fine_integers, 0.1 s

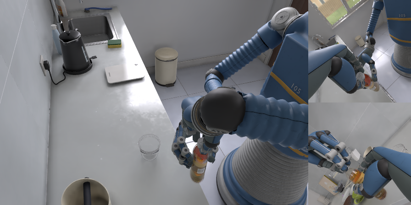R 699 200 1027, 25 96 -7, 97 -25 2, 44, tips 26 40 197, 36 111 199, 7 109 199, -22 108 193. L 705 206 1118, 0 1 -100, 25 97 1, 21, tips 26 -50 197, 42 -97 199, 11 -96 198, -18 -65 97. Camera 973 590 1702, -20 -70 -69, -96 28 0
69935,20030,102713,-14447,-11406,-13730,4437,2642,3979,19711,3602,11061,19889,661,10949,19866,-2178,10832,19290,70495,20633,111809,-3930,-31112,-188,2123,2613,-4951,19685,4199,-9739,19890,1108,-9589,19815,-1845,-6530,9654

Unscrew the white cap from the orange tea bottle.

69869,20081,102884,-14461,-11402,-13740,2919,2978,7853,18556,3606,8705,19253,722,9711,19472,-2111,10561,19195,70374,20751,112000,2836,-31312,-38,623,3063,-8650,18337,3845,-7841,19238,1006,-7841,19066,-1845,-6624,9260
